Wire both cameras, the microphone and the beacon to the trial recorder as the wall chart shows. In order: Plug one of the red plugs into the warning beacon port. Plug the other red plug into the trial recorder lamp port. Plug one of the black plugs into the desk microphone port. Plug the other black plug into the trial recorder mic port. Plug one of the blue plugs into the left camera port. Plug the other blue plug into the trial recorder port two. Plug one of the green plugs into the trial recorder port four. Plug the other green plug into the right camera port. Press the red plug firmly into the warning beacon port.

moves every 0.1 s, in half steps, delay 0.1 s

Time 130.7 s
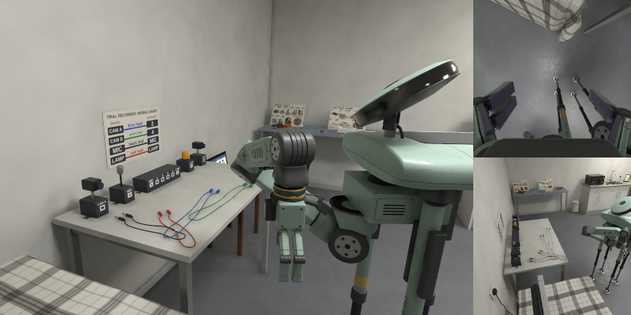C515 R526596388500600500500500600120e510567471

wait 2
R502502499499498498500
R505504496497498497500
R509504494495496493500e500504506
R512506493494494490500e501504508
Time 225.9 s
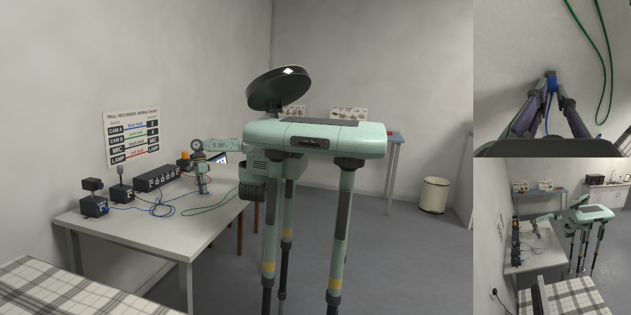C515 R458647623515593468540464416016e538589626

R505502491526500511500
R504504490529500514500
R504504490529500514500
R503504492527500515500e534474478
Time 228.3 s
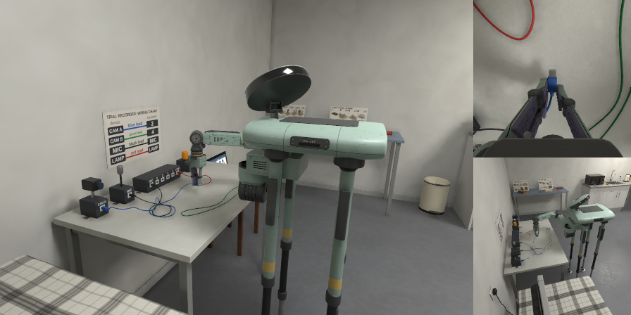C515 R449637626500600500586500448015e538584624

R474498515501458502500
R474498515501458502500e474506506
R472498517500460500500
R472498516502460499500
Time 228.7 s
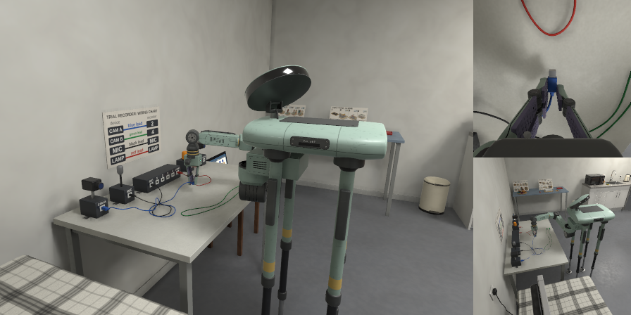C515 R443637630500600499597500478015e532587627

R474498515500460500500
R474496515501460502500
R474498515501460502500
R472498516500460500500e471504503
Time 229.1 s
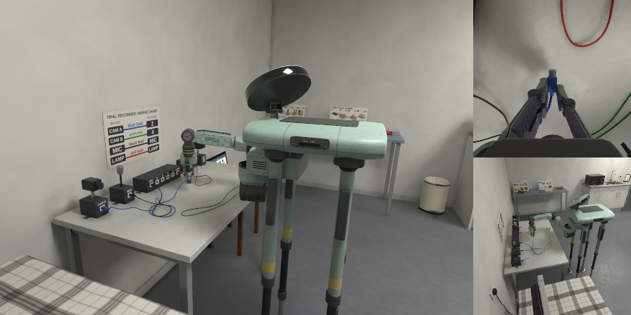C515 R437636633500600499600500507015e526589628

R472498516502460499500e470500501
R474498517502460499500e470504501
R474498517500460500500e475508501
R472496516500460500500e470506501
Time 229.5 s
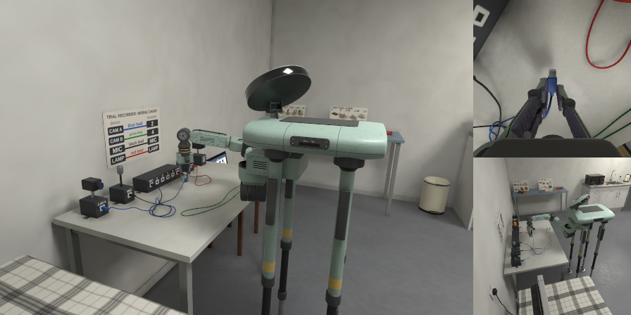C515 R431636637501600500593500537015e519590629

R474496515501460502500e472504500
R474498515501460502500
R472500516500460500500
R470500516502460499500
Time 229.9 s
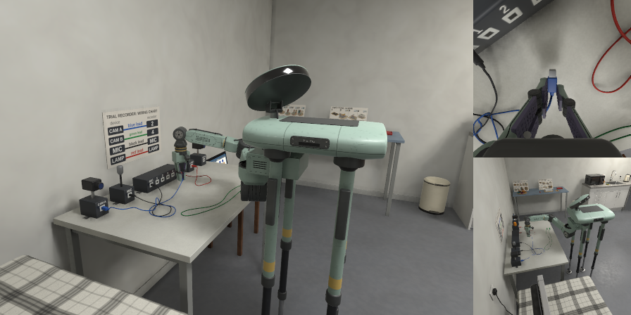C515 R425635640500600499577500564015e513592629

R470502516503460501500
R470502516501460502500
R468506517500462500500e465502494
R462518519500470500500e458504493
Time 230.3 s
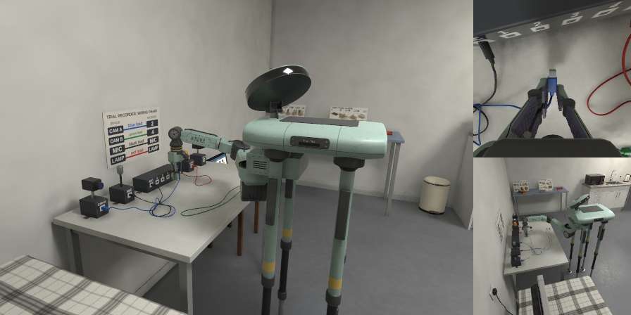C515 R418635644500600500554500584015e505594628

R461528520502478499500
R475522512
R493508503501498502500
R500500500501500502500
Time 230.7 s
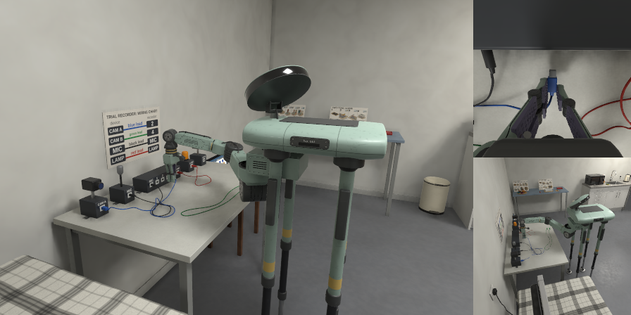C515 R411640647501600500539500592015e497595627

hold
hold
R483498505
R466498511
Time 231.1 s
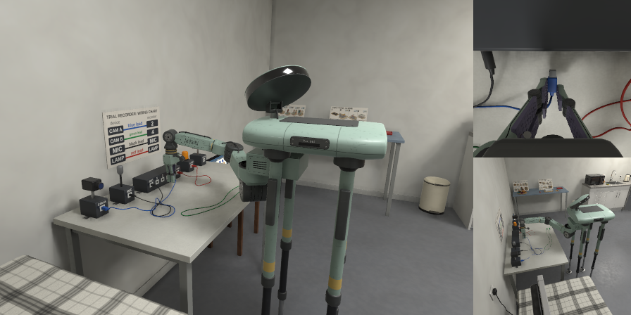C515 R411640647501600500539500592015e497595627

R464502512
R474502510
R484500509
R486498508501500502500
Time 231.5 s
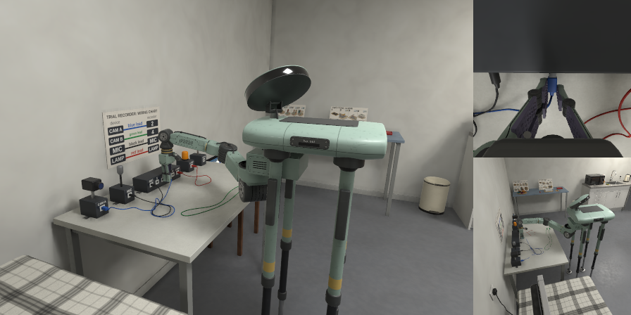C515 R404640650501600499539500592015e489596624

R486500508
R483500507501500504500
R483500507502500506500
R480500508
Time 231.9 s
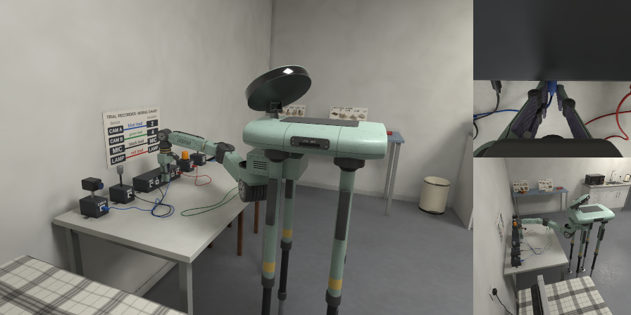C515 R402640651501600499539500592015e486596623

hold
hold
R491500504
R496500501501500504500
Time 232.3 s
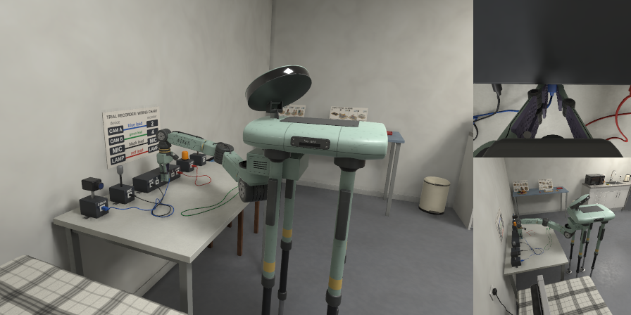C515 R401640651501600499539500592015e484596623

R500500500501500502500
R502500499
R503500497
hold
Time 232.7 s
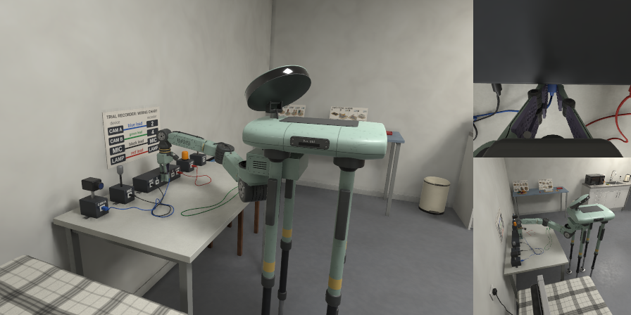C515 R401640651500600500539500592015e486596623

R502498499499500498500
hold
hold
R504500499500500500517
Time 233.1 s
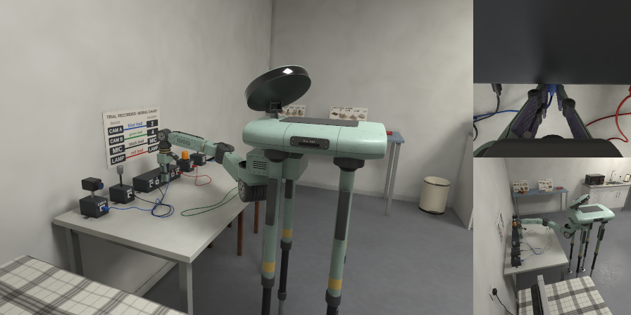C515 R401640651500600500539500592015e485596623

Re503492501
hold
hold
R500500500
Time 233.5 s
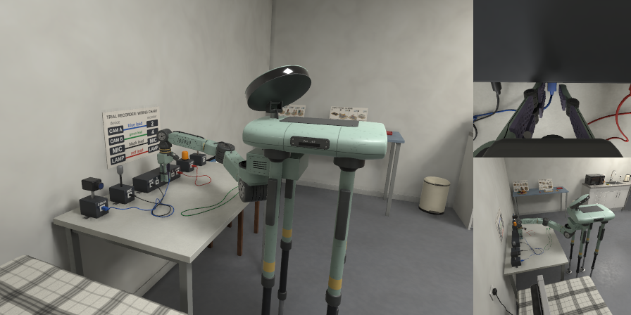C515 R402640651500600500539500592028e486595623

hold
R501494497
R512472493500502500500
R530450488500508500500
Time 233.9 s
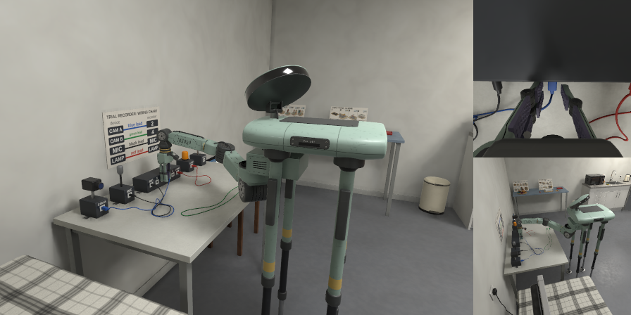C515 R402638650500600500539500592032e486595623

R562446477500524500503
R590458466499544498505e599474521
R607480462497558499500e618480520
R613500459497566499503e626494514
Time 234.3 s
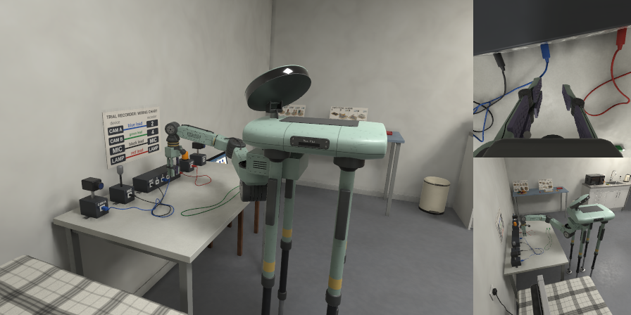C515 R417628645500600501560500580037e500590626

R616512460497570499500e623498507
R617512458497572499503e623496496
R619510457497574499500e623492485
R619512457497574499503e621492475
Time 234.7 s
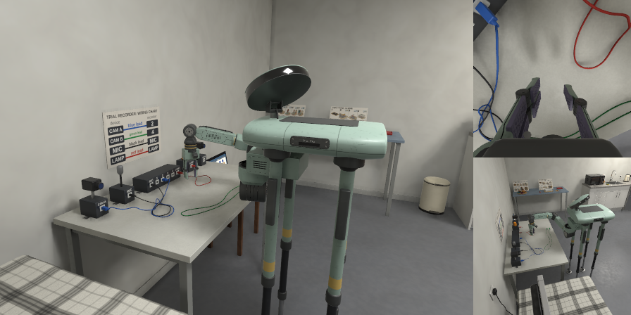C515 R443630636499600501592500539043e527588628

R615512459497572499500e616492467
R614512457497572499503e616490456
R617510458497572499500e614490446
R609510461497566499500e605490439
